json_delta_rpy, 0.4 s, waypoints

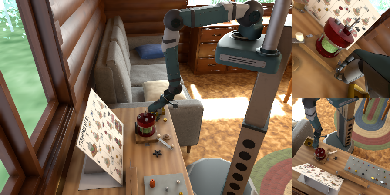R 414 244 36, 2 -1 -100, 82 57 1, 4, tips 15 34 124, 16 60 126, 6 45 63. Base. Camera -72 1126 839, 44 -72 -54, -86 -51 -1

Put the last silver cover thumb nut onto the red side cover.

{"arm": {"position": {"x": 0.5, "y": 0.1, "z": 88.2}, "rotation": {"roll": 0.1, "pitch": 0.1, "yaw": 0.1}, "grip": 0.00, "thumb": {"thumb_x": 1.1, "thumb_y": 7.9, "thumb_z": -2.9}, "index": {"index_x": 1.0, "index_y": -8.0, "index_z": -3.0}, "middle": {"middle_x": 0.0, "middle_y": -0.5, "middle_z": -0.2}}}
